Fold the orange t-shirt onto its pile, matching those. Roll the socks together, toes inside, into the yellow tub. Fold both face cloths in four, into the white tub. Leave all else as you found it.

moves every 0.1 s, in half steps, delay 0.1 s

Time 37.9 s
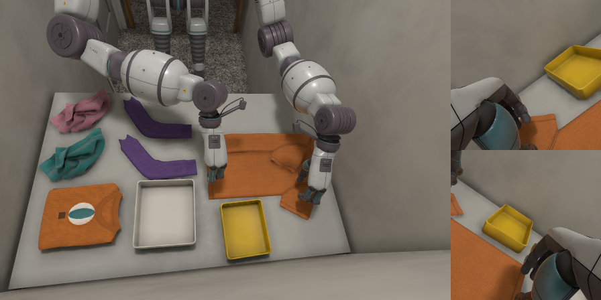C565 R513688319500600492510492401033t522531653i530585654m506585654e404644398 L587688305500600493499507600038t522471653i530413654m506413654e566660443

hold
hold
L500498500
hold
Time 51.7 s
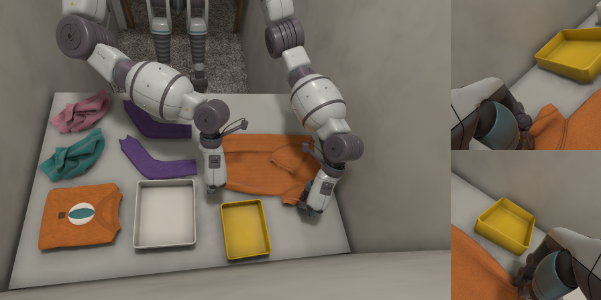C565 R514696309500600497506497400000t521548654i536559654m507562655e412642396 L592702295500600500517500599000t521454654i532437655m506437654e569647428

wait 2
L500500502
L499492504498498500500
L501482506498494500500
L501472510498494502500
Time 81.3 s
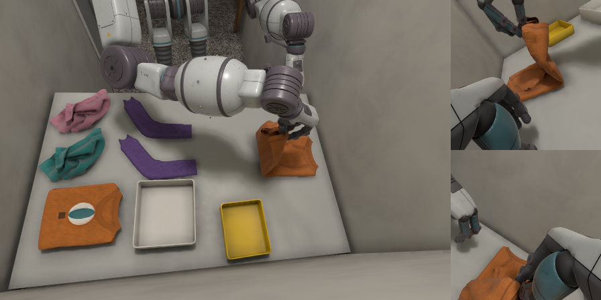C565 R568659341496600500599504510000t521546653i533560654m506563654e446641373 L577686398500600500471500596038t521471654i530413655m506413654e559679525

R529504502499500504500
R528506504
R516504502499500502500
R506502500
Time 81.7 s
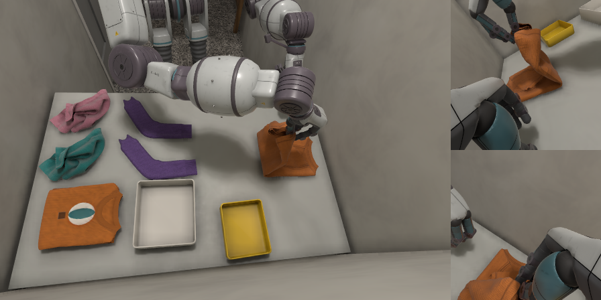C565 R574660342494600499599506510000t521546653i533560654m506563654e452639373 L577686398500600500471500596038t521471654i530413655m506413654e559679525

R500500500
hold
hold
hold
hold
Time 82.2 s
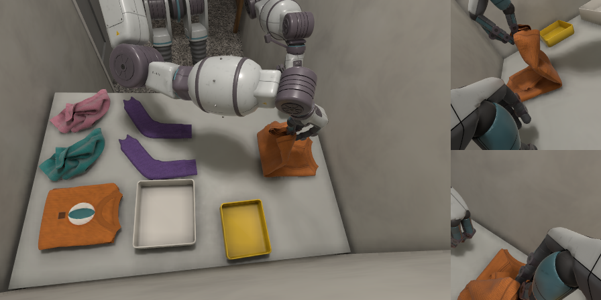C565 R575660342493600499599507510000t521546653i533560654m506563654e453639373 L577686398500600500471500596038t521471654i530413655m506413654e559679525

hold
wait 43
R506504500
R515510501
R522514504
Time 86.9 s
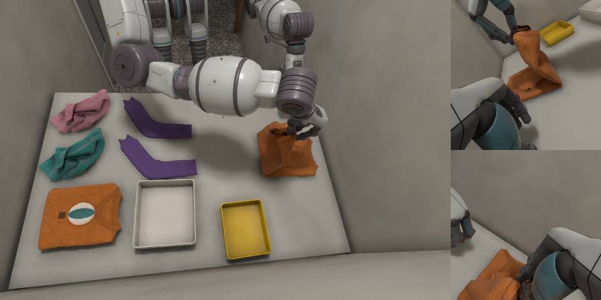C565 R575660342493600499599507510000t521546653i533560654m506563654e453639374 L577686398500600500471500596038t521471654i530413655m506413654e559679525

R525516503499500502500
R527518502
R531522503499502502500
R535528504
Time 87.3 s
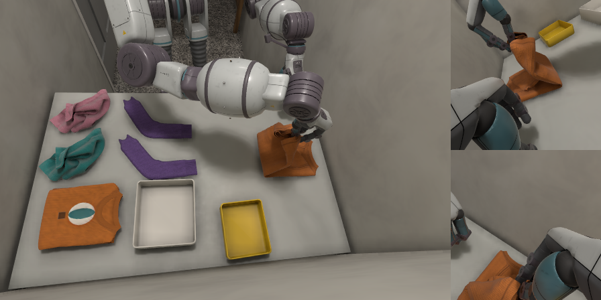C565 R581664343492600499599508510000t521546653i533560654m506563654e458639375 L577686398500600500471500596038t521471654i530413655m506413654e559679525

R537532503499500502500
R539536504499500502500
R539538504499500502500
R537542505e526490503
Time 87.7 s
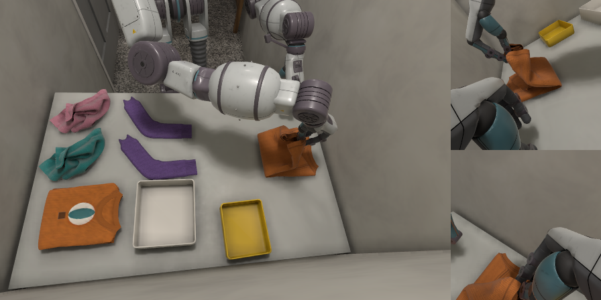C565 R587670343491600500599509510000t521546653i533560654m506563654e465638377 L577686398500600500471500596038t521471654i530413655m506413654e559679525

R535544504e518482492
R531542503e513478488
R529542502499500497500e512478490
R527536502e510478491
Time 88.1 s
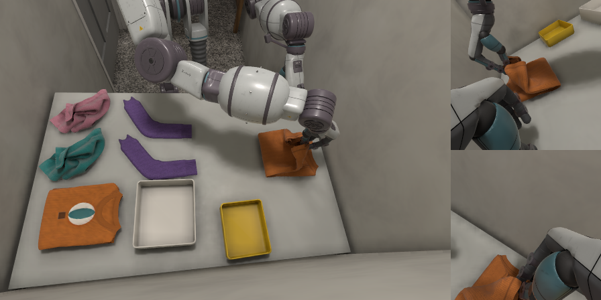C565 R595680344490599499599510510000t521546653i533560654m506563654e470634376 L577686398500600500471500596038t521471654i530413655m506413654e559679525

R523536502e510480491
R516530502e508486495
R513526500e507490498
R511520500e507492498
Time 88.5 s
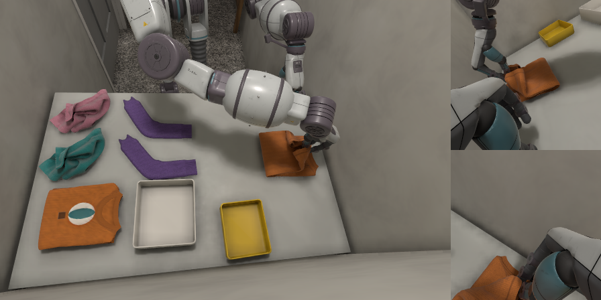C565 R600687345490600499599510510000t521546653i533560654m506563654e472630375 L577686398500600500471500596038t521471654i530413655m506413654e559679525

R510520502501500498500e505492498
hold
R503502499
hold
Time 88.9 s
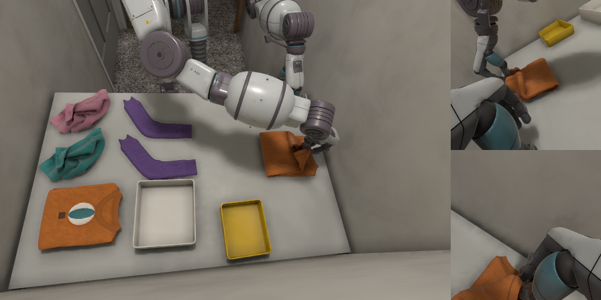C565 R601690345491600499599509510000t521546653i533560654m506563654e474628374 L577686398500600500471500596038t521471654i530413655m506413654e559679525

hold
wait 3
R502506501500500496500
R504512501500500494500e491502497
R504518501501500492500e489500494
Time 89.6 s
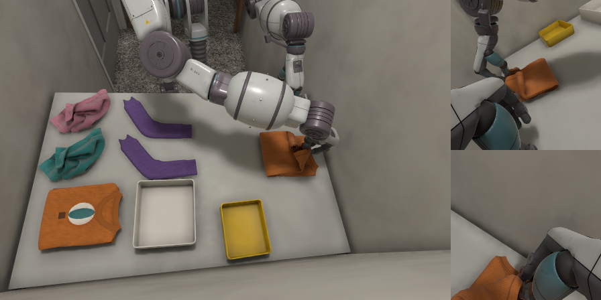C565 R602690345492600499599508510000t521546653i533560654m506563654e474629374 L577686398500600500471500596038t521471654i530413655m506413654e559679525

R504514500501500492500e489498494
R504516500501500492500e491502497
R504516501501500492500e491502497
hold
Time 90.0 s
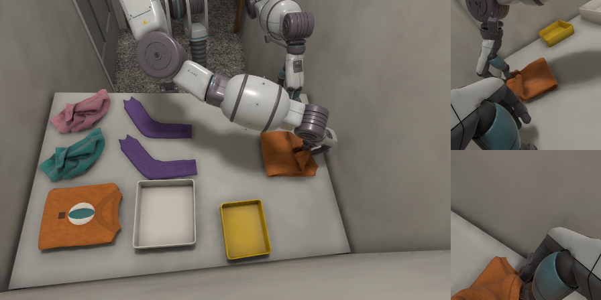C565 R603693345497600500599503510000t521546653i533560654m506563654e472629374 L577686398500600500471500596038t521471654i530413655m506413654e559679525

R502502501
hold
hold
hold
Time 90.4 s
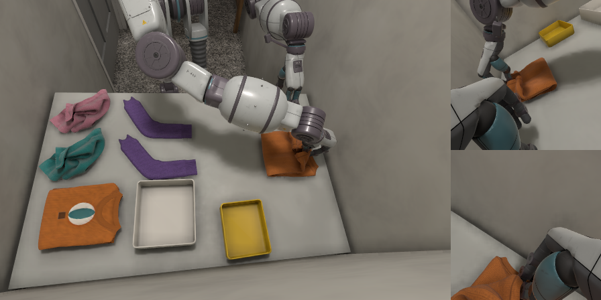C565 R603695345500600500600500510000t521546653i533560654m506563654e471629373 L577686398500600500471500596038t521471654i530413655m506413654e559679525

R501500498501500498500
R500500500501500496500t503518493i497491496m500499498
R498500499500500494500t501500498i497509500m499511500
R497500501500500494500t501487500i498519500m499516500
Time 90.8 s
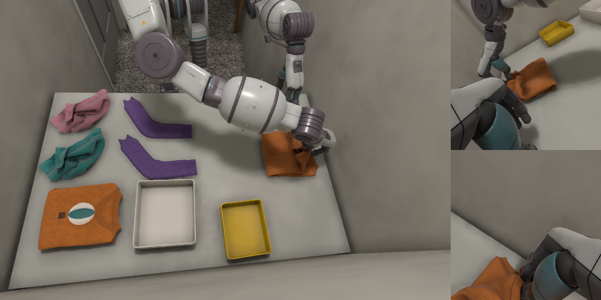C565 R603695345501600500599499510000t520547653i532562655m506565653e471629373 L577686398500600500471500596038t521471654i530413655m506413654e559679525

R498500499500500494500t502484501i499520501m500515501
R498498499501500492500i499517500m500511501
R498498499502500490500t500495501i500507500
R498498499502500490500t500499500
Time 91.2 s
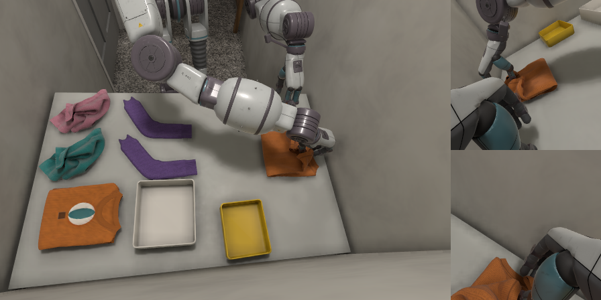C565 R603694345507600501599493510031t522532653i530584655m506583654e468631373 L577686398500600500471500596038t521471654i530413655m506413654e559679525

R500500500501500492500i500499500
R498500499500500494500
R497502501500500494500
R500500500
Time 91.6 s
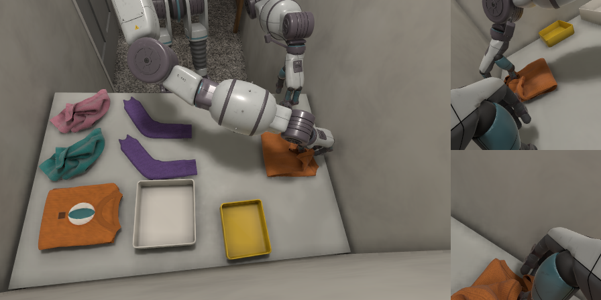C565 R603694345512599501599488510031t522532653i530584655m506584654e465634374 L577686398500600500471500596038t521471654i530413655m506413654e559679525

R500500500
hold
hold
hold
hold
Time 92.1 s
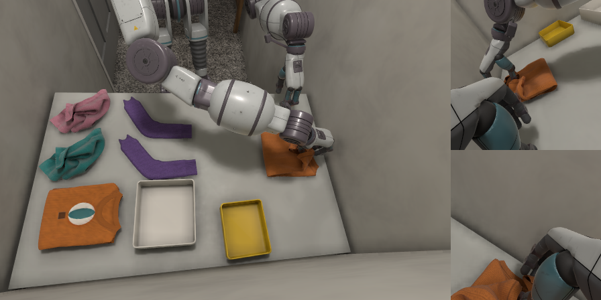C565 R603694345514599501599486510031t522532653i530584655m506584654e464635374 L577686398500600500471500596038t521471654i530413655m506413654e559679525

hold
R498494499501500498500
R496486499500500496500
R494478500500500494500
R493474502501500492500
R492470499501500492500
